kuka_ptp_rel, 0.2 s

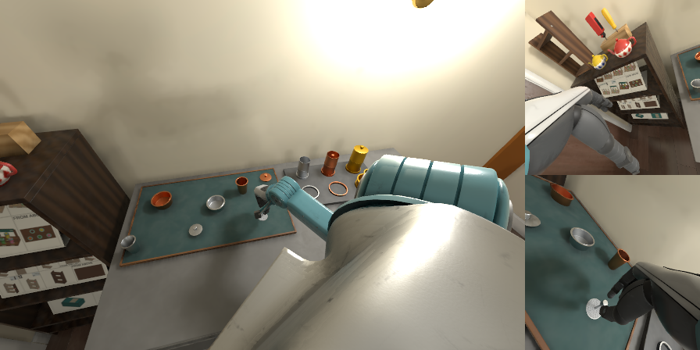R joints -14 20 14 110 9 -62 23, 362 -418 861, 0 0 -100, 90 -43 0, 9, tips 15 30 124, 15 64 126, 6 44 74. L joints 77 54 -62 111 57 -84 51, 516 257 1170, 0 0 -100, -100 0 0, 96, tips 15 12 123, 21 -106 124, 4 -106 125. Torso joints 427. Base. Head -52 45. Camera 84 -64 1486, 44 -55 -71, -79 -62 0

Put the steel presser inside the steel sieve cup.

R: PTP_REL {A1 -0.01, A2 -0.30, A3 -0.24, A4 -0.81, A5 -0.35, A6 0.90, A7 -0.01}
R: GRIP(3.9)
R: SET_thumb({thumb_x 0.0, thumb_y 1.3, thumb_z 0.0})
R: SET_index({index_x 1.1, index_y -2.3, index_z 0.0})
